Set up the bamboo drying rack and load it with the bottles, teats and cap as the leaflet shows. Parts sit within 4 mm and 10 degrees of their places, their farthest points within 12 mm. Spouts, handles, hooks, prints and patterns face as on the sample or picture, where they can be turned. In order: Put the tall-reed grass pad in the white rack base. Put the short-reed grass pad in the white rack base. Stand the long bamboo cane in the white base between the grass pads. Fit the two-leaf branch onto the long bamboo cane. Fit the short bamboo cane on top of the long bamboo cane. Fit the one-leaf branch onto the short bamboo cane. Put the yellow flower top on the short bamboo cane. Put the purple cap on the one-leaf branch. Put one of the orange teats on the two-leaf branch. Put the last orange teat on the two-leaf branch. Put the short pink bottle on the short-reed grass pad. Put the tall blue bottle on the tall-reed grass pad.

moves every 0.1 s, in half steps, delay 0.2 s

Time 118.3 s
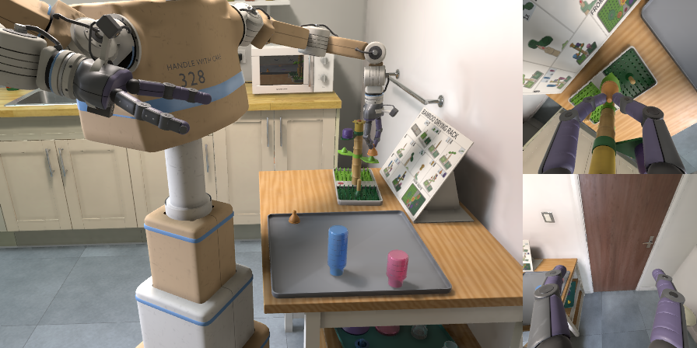C522 R478539398595529493492499400126t500426646i500574647e371489431 L596632627505600501433505426006t500511646i500488647e543546637

L497500501
hold
hold
L497498501t500497499i500505498
Lt500501500i500501500
Lt500502500i500498500
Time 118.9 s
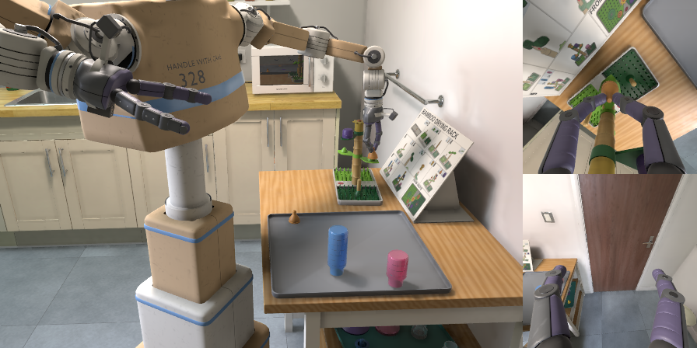C522 R478539398595529493492499400126t500426646i500574647e371489431 L596634627506600501433505426006t500511646i500488647e543547636

Lt500504500i500496500
Lt500506500i500493500
hold
Lt500503500i500497500
hold
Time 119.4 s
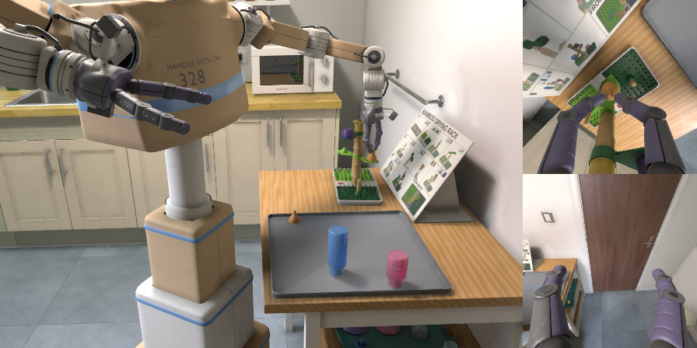C522 R478539398595529493492499400126t500426646i500574647e371489431 L596635627506600501433505426014t500516646i500485647e543547636

hold
hold
L499488494498504496500
L497482486493508493500
L488488465488514489500
L474502443483520486500
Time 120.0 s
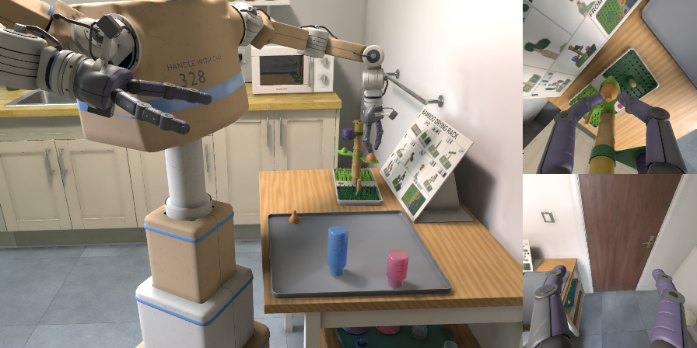C522 R479539398595529493492499400126t500426646i500574647e371489431 L596634626508600500432505427020t500519646i500482647e543547637

L457518429483520486500
L441532423482520488500t500504500i500496500
L432540429484518489500
L423540435482516490500
L416540442484514491500
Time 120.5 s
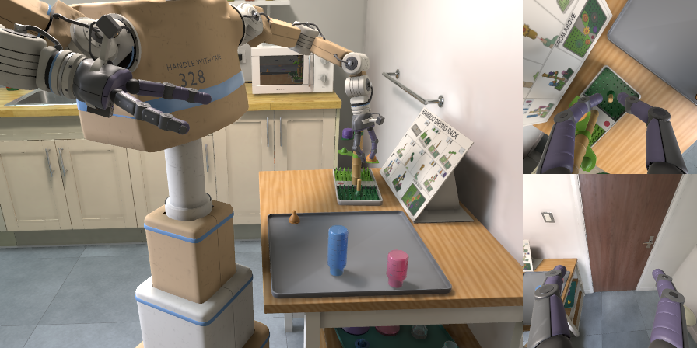C522 R478539398595529493492499400126t500426646i500574647e371489431 L586638609517597484421504439023t500521646i500480647e535544646

L413538450487512494500
L408536454489512495500
L404532456489514495500
L402528462489514495500
L403524468491514496500
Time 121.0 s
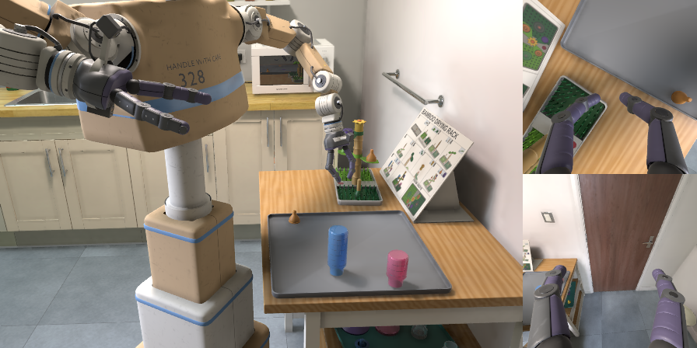C522 R478539398595529493492499400126t500426646i500574647e371489431 L564649595520594471414503449028t500523646i500478647e529544650

L399522467489514498500
L399518470489514498500
L400514473492516497500e483526500
L409512474494516498500
L430510474493514500500
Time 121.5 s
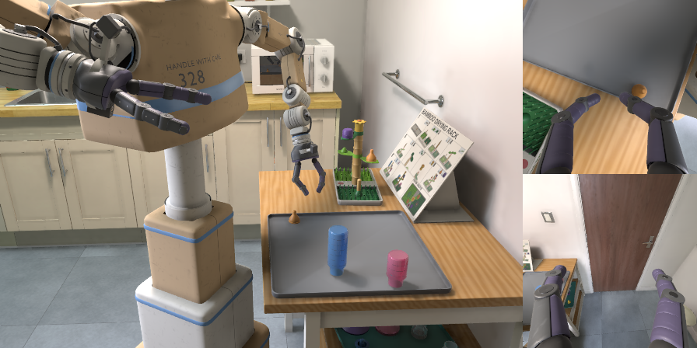C522 R478539398595529493492499400126t500426646i500574647e371489431 L537655586518590461408501460028t500523646i500478647e524549652

L455510481494510501500
L480506491497506501500
hold
L500498500
hold
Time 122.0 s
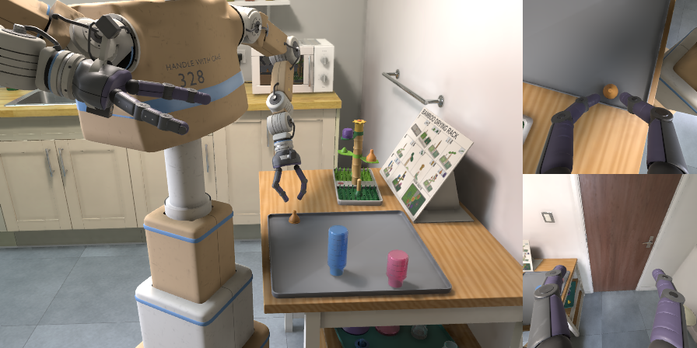C522 R478539398595529493492499400126t500426646i500574647e371489431 L524658580515588456405500469028t500523646i500478647e521555652

hold
L499498502
L498506499
L501520496
L504530491
L504536488
L502534489t500495500i500506500
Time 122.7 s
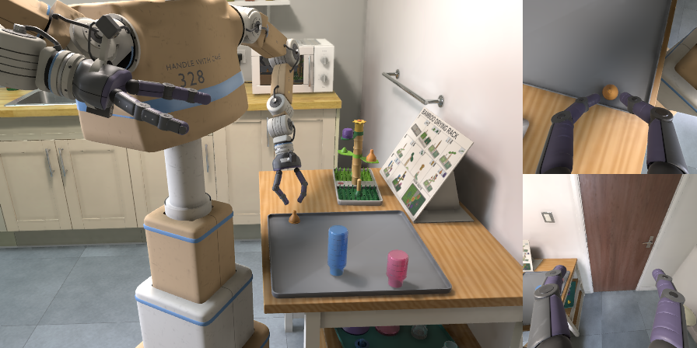C522 R478539398595529493492499400126t500426646i500574647e371489431 L524660580514588456405500469028t500523646i500478647e520557651

L501528491
L501518496t500495500i500506500
L499506497t500495500i500506500
Lt500495500i500506500
Lt500495500i500506500
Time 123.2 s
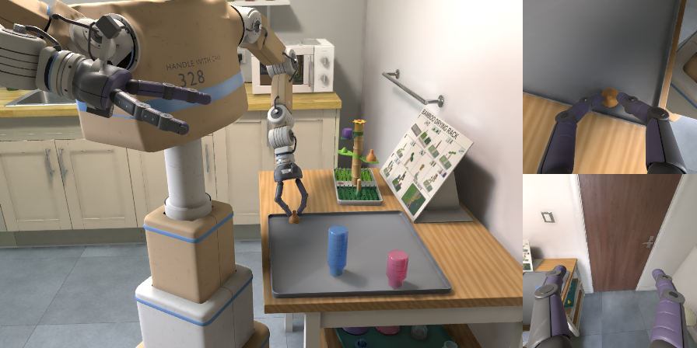C522 R478539398595529493492499400126t500426646i500574647e371489431 L525668577514588455405500469018t500518646i500483647e519565648

Lt500495500i500506500
Lt500499500i500503499
Lt500496498i500507497
Lt500494497i500510495
Li500509496
